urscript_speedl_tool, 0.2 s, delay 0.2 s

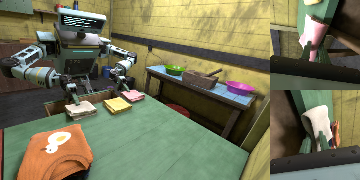R -272 411 628, 61 35 -71, 23 -94 -27, 23. L -5 411 864, 61 35 -71, -24 94 26, 22. Base. Camera 1203, 5 41 91, 99 -12 0

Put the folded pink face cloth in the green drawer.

speedl(in_tool([0.000, 0.000, 0.000, 0.00, 0.00, 0.00]), a=5) # right
rq_move(231) # right
speedl(in_tool([0.000, -0.001, -0.001, 0.00, 0.00, 0.00]), a=5) # left
rq_move(227) # left
set_base([0.000, 0.000, 0.00])
